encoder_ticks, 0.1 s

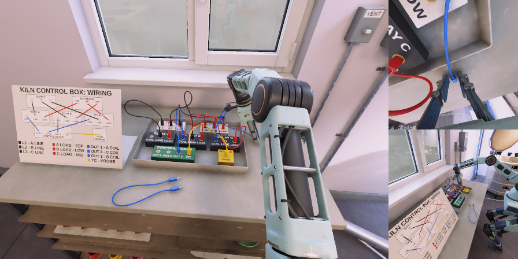R joints 1 56 8 58 -31 75 -67, 661 -78 24, -7 -40 -91, 99 -15 0, 26. Torso joints 241. Base. Camera 5 142 588, 77 6 -63, 8 -100 0
2057,2685,2139,2709,1692,2898,1290,26,241,0,0,2048

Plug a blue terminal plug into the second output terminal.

2057,2685,2139,2710,1692,2897,1291,0,241,0,0,2048
